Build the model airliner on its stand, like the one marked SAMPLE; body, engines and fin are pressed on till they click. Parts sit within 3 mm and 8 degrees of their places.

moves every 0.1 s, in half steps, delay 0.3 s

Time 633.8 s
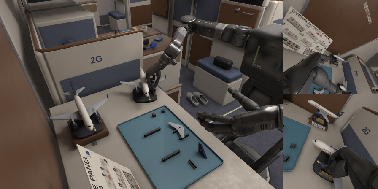C537 R511652472498600491401497487000t522537625i521553623m506540564r489544613l480538554e571592551 L548583345452517586580466550096t515512623i521394624m504394625r487393622l472396602e644624330

Rt508496497
Rt502495499i500504501r500501501
Rt497496501i500498499
Rt495498502i500496499
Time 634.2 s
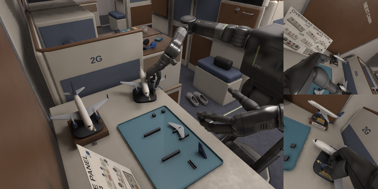C537 R511653472498600490401497487001t526533624i521559625m506540564r489543612l480538554e571592551 L548583345452517586580466550096t515512623i521394624m504394625r487393622l472396602e644624330

Ri500496499r500501501
hold
hold
hold
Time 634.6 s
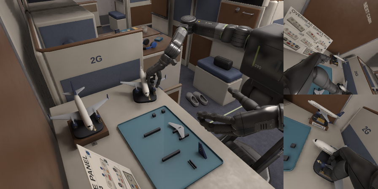C537 R512653472498599490401497487004t525530624i522558624m506540564r489543611l480538554e571592551 L548583345452517586580466550096t515512623i521394624m504394625r487393622l472396602e644624330

R504498500
R502484499500500500500r500500501
R501462497r500500501
R501442497
R501438497t499500500i500499501e500474500
